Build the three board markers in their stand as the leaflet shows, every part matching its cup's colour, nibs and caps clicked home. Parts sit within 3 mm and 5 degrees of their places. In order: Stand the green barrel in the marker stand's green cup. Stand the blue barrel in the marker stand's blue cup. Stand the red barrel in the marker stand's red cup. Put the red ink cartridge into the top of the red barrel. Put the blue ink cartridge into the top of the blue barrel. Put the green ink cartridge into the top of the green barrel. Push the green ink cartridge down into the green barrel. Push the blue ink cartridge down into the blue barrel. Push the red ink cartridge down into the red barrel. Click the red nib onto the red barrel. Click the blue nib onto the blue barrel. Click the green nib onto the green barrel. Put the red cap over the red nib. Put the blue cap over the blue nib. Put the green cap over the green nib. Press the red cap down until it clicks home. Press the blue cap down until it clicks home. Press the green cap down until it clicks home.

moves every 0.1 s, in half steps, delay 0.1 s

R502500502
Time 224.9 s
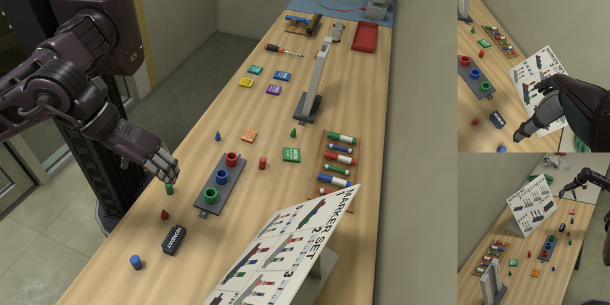C547 R466601338500600500599500486081t513490603i518589604m503590605r489590602l476588586e384587346

hold
Ri501500500r500491501l500498501
Rm501500500r500464495l502480506
Ri502500500m502500500r502446473l505455497
Rr502456456l506448473
Rl503467461
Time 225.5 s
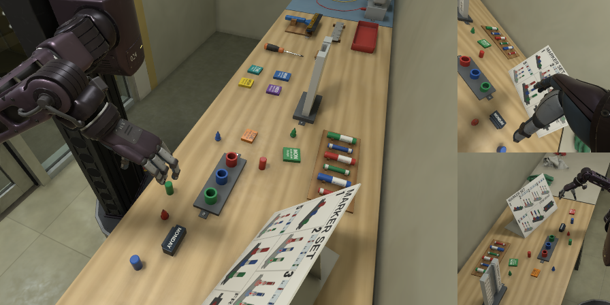C547 R466601338500600501599500486081t513490603i519589604m504590605r489554596l478566591e384587346

Rl502489470
Rl500500486
Rt500501500i500499500m500499500r500501495l501501495
R504502504502498496500t500512501i500485501m500488500r500501496
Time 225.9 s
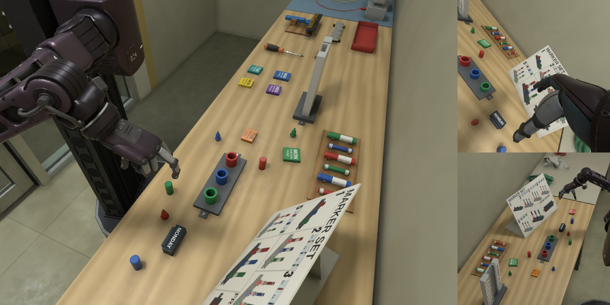C547 R466601338500600501599500486081t513489603i520589604m505590605r491533559l482532553e384587346

R510508506504496490500
R518520507507490480500t500514501i500487500m500488500e488534511
R530532509513484467500t500512500i500489500m500488500e489560517
R540542510516478457500t500513500i500490500m500488500e495578520
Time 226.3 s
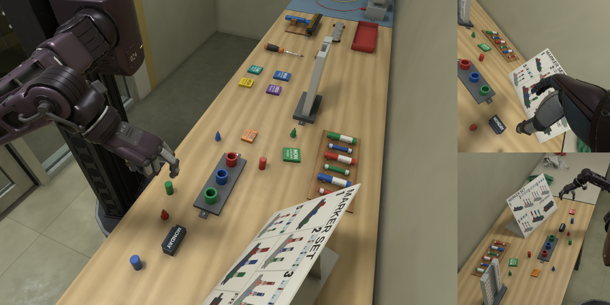C547 R467602338506600503599494489062t513501604i520574605m505578605r491534556l482533550e383590347

R547548514520476451500t500506500i500495500m500489500e499582524
R549546524518474453500t500505500i500496500m500495500e505572522
R552542536516474459500t500500499i500499500m500499500e513558517
R554536552511472470500t501517497i499491499m500493498r500500499l500500499
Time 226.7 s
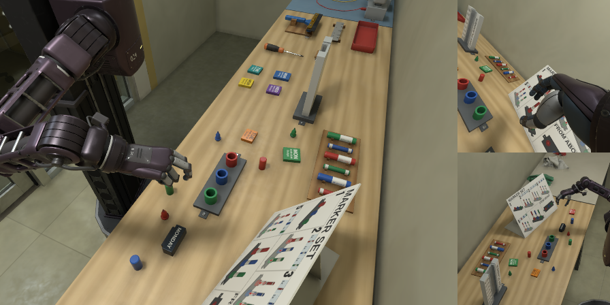C547 R476611341533593518594466501040t513512605i520565605m505565605r491534556l482533550e382604351

R555530570507470480500t500501500i500499500m500499500r501500500
R556526582505466486500t501518496i499491498m500490497r500500498l500500499
R556524588503466488500t499494501i501504500m500503501r500500501l500499500
R558524590503466488500m500503501
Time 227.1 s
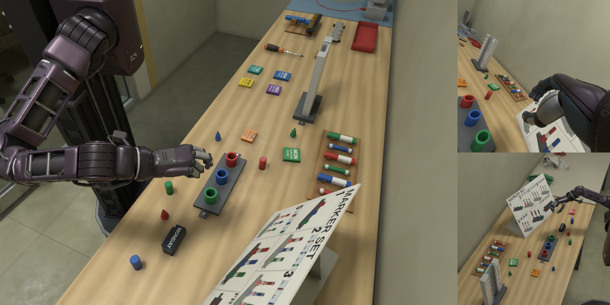C547 R487617354542585531586451517027t513521603i519560605m505561604r492534555l482533550e388610351

R556524590501466488500r500500501l500500501e555498482
R556522590502466490500e563498481
R556522590502466490500
R558522590504466490500
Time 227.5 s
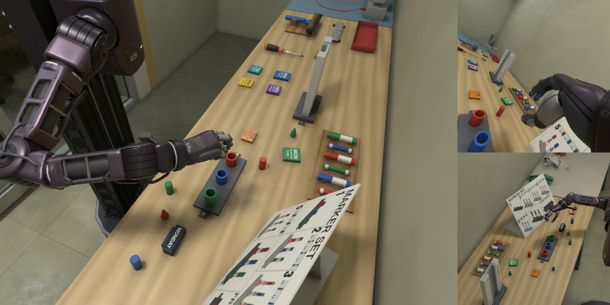C547 R498622371541581542576445534035t512516604i520564605m505564605r492534556l482533550e399610348

R558522592503466488500
R556522588501466488500
R554522584502468490500
R545516570502474492500
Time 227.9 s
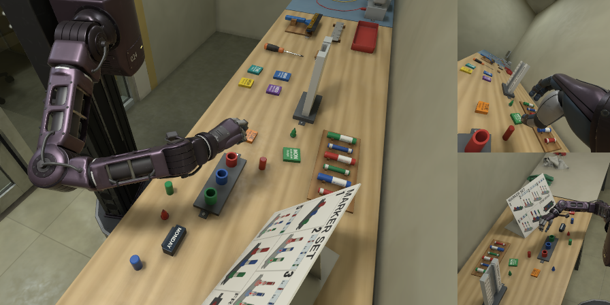C547 R508626388536578552562439549036t512515604i520564605m505564605r492534556l482533550e415617350

R532510553502482494500
R515506529500490496500
R505502514
hold
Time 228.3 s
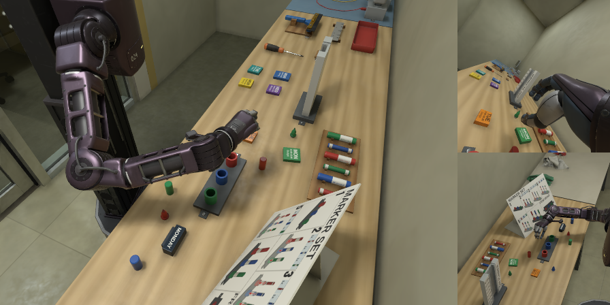C547 R515629399532576557552436556036t512515604i520564605m505564605r492534556l482533550e427623355

hold
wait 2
R500494502e500492498
R500482502e500480498
R500464502e500464498
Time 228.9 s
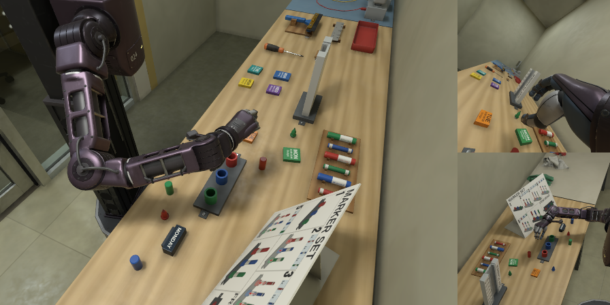C547 R515629399532576557552436556036t512515604i520564605m505564605r492534556l482533550e427623355

R500450502e502454498
R500444502e502450498
R500446502e502452500
R498450502e500452500
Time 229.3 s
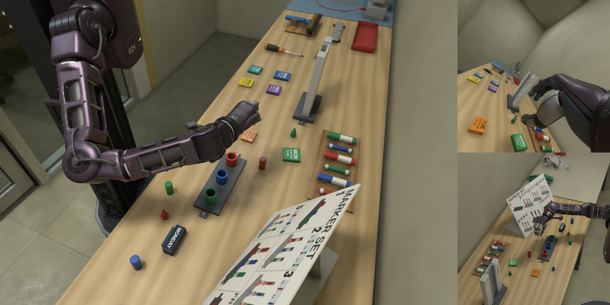C547 R515620399532576557552436556036t512515604i520564605m505564605r492534556l482533550e427615355

R498454502e500454500
R498456502e500456500
R500460502e500458502
R500470502e498462504
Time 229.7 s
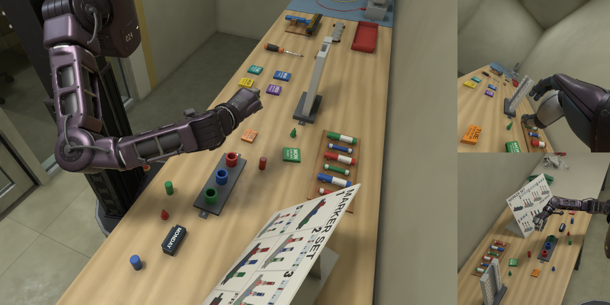C547 R515611399532576557552436556036t512515604i520564605m505564605r492534556l482533550e427606354

hold
hold
hold
hold
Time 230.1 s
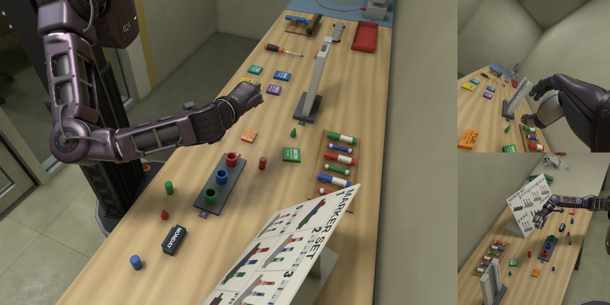C547 R515608399532576557552436556036t512515604i520564605m505564605r492534556l482533550e427602355

hold
B501501500
B505503498
B513508494
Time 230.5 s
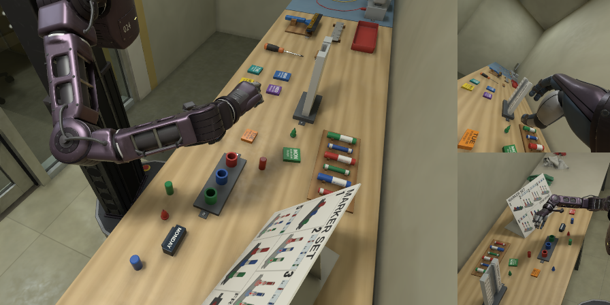C547 R515607399532576557552436556036t512515604i520564605m505564605r492534556l482533550e427602355

B522513491
B531519488
B539523485
B545527481
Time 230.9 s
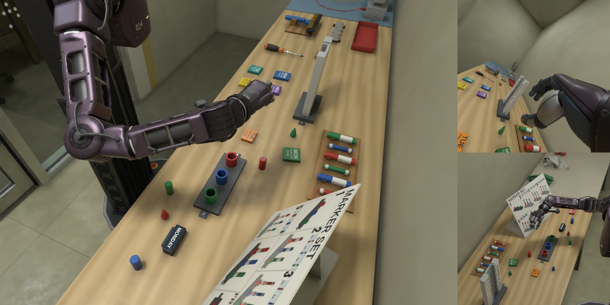C547 R524607400533575556553436555036t512515604i520564605m505564605r492534556l482533550e433602358

B550530479
B555533477
B558535476
B559536476
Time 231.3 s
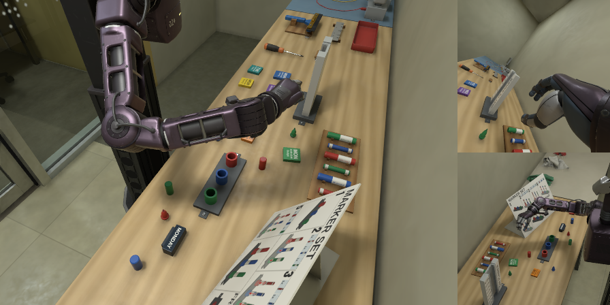C547 R544607402537576554557436551036t512515604i520564605m505564605r492534556l482533550e450602366

B561537476
B561536475
B560535475
B556533477
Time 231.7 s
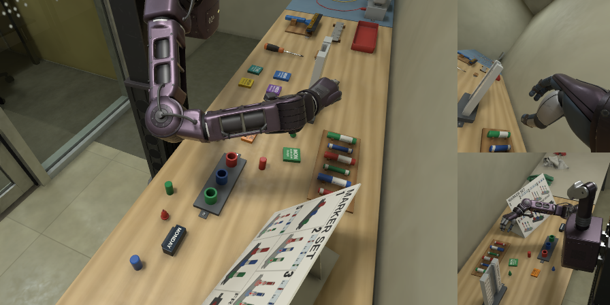C547 R567607403541576551560436547036t512515604i520564605m505564605r492534556l482533550e470602374

R500498502 B551531480
B547529481
B541525483
B534520486
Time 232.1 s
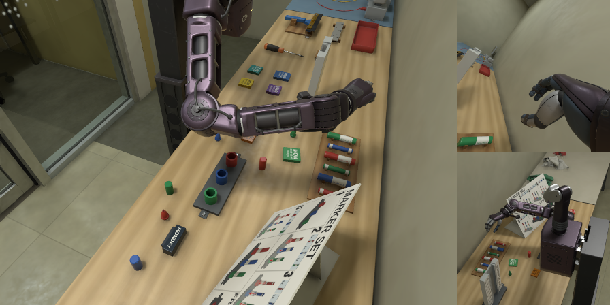C547 R586607403543576549563436543036t512515604i520564605m505564605r492534556l482533550e488602379

B525515490
B516510493
B508505496
hold
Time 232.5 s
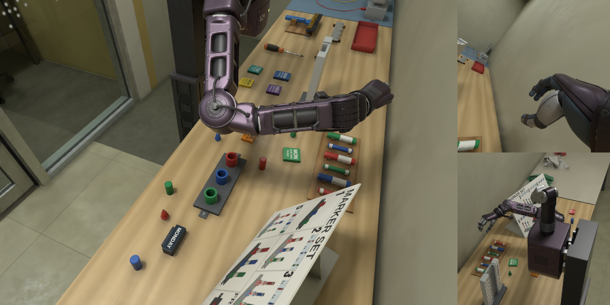C547 R595607402545576548564436541036t512515604i520564605m505564605r492534556l482533550e498602382

hold
hold
hold
R509510514496494506500
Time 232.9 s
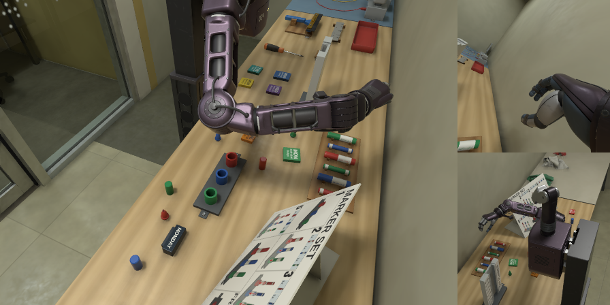C547 R595607402545576548564436541036t512515604i520564605m505564605r492534556l482533550e498602382

R513524527493488512500
R524546551485478521500
R533564569479470529500
R542580580476462535500
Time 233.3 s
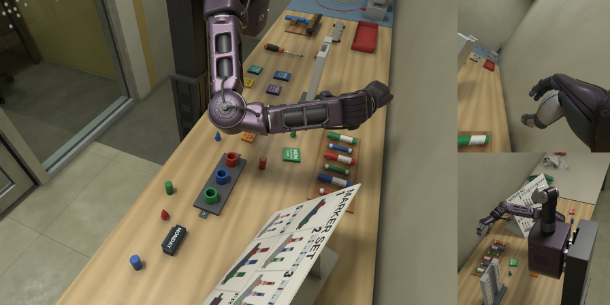C547 R598614408533582547565445552036t512515604i520564605m505564605r492534556l482533550e504602382

R542588584472458537500
R540598582468456537500e620494533
R533600573465456534500e613478531
R524602553465460526500e603468527
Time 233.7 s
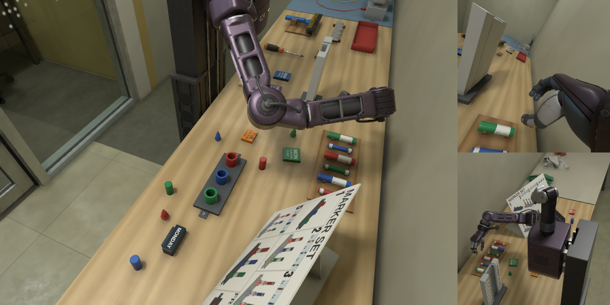C547 R604632423499594534557472577036t512515604i520564605m505564605r492534556l482533550e525602386

R518600535463462520500e589466530
R509580516468472511500e565472523
R504554506476480507500
R500526500
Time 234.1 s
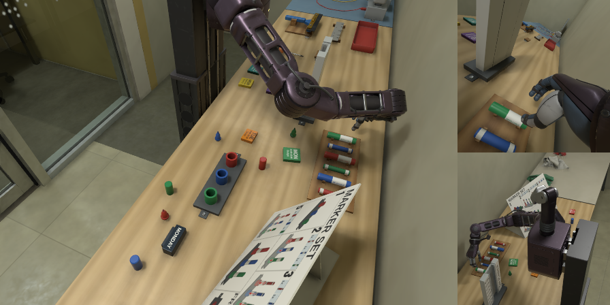C547 R607649428482598511540497592036t512515604i520564605m505564605r492534556l482533550e543596392

hold
R498500500
hold
hold
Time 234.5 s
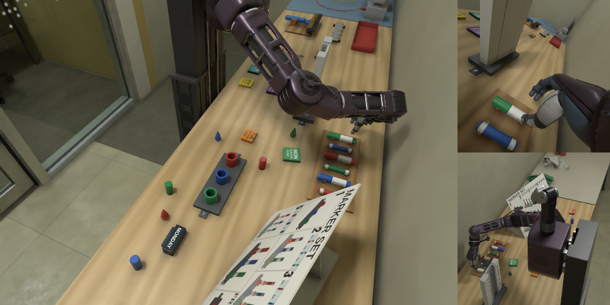C547 R607652428481598508537500593036t512515604i520564605m505564605r492534556l482533550e545596394

hold
hold
R498498506
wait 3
R496510502t501501500m500499500
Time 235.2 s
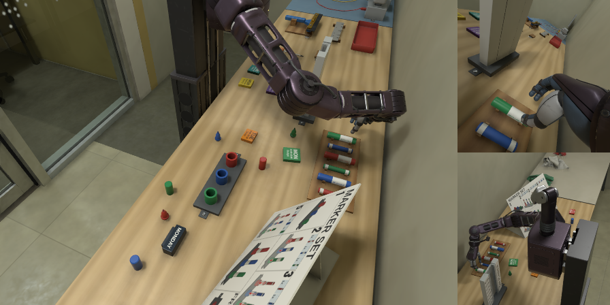C547 R607652428481598508538500593036t512515604i520564605m505564605r492534556l482533550e545596394

R492524500t501506499i500498500m500497499r500500499l500500499
R488542503t500502500m500498500
R486552503t500504500m500498500
R488552505500498500500t500498500i500501500m500501500l501500500
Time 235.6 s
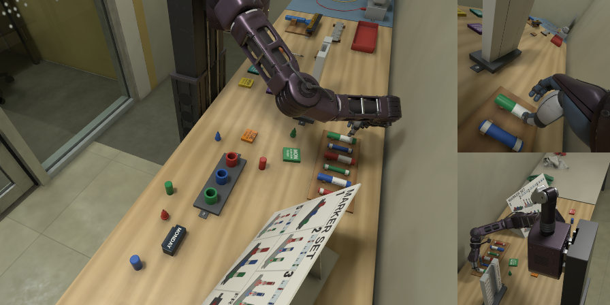C547 R605657428481598508538500593031t513518604i520562605m505562605r492534555l482533550e544598394

R490544504t500504499i500498500m500498499
R496528504t500503500i500496500m500495500r500500501
R498516502m500496500
R500506502t500502501i500496501m500496501
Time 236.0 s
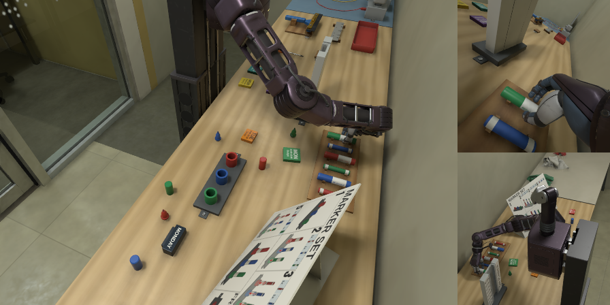C547 R604665428481598508537500593025t513521604i520560605m505558605r492534555l482533550e544602397

Rt500503500i500496500m500496500
Rt500503500i500495500m500495500
Rt500504500i500494500m500495500
Rt500499500m501500500
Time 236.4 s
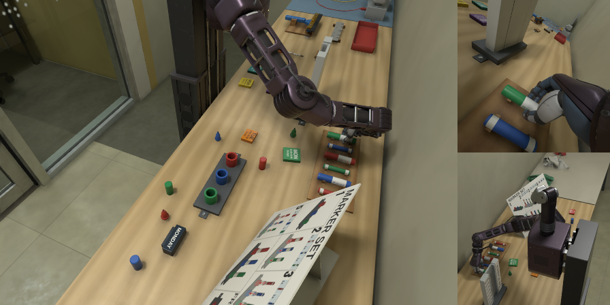C547 R604666428481598508537500593019t513523604i520555605m505554605r492534556l483533550e544602398

R498496502t500501500i500499500m500499500
R498490502t500507498i499498499m500497498r500500499
R498476500498502498500t501512497i499497498m499494498r500500497l500500498
R500460498498504496500t501513496i499495498
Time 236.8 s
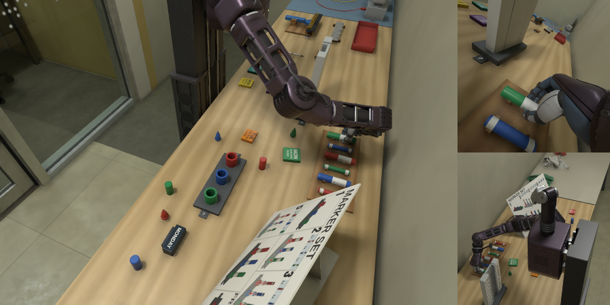C547 R604664428481598508537500593018t513523604i520554606m505553605r492534555l483533550e544602397

R499452488496510492500i499494498m500494498
R497450476493520484500t501512497r500500498l500500498e456478452
R494458462491530476500r500500498e435478443
R494470452489540468500r500500498l501500498
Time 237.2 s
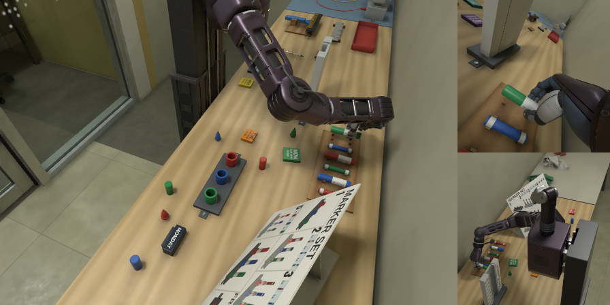C547 R604656425489599505545500589017t513524604i520554605m506553605r492533552l482533547e539599391

R494478448488544464500
R496480446486546463500r500500498l500501498
R496480446486546463500
R496482446486546463500
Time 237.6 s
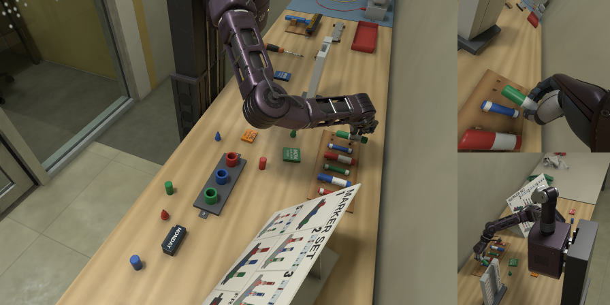C547 R604652414512599496569494573017t513524604i520554605m506553605r492533550l482534545e524596382

R490482446486544465500r500501498l500501498
R482484445484542465500
R463484444481536469500
R441486443477530471500
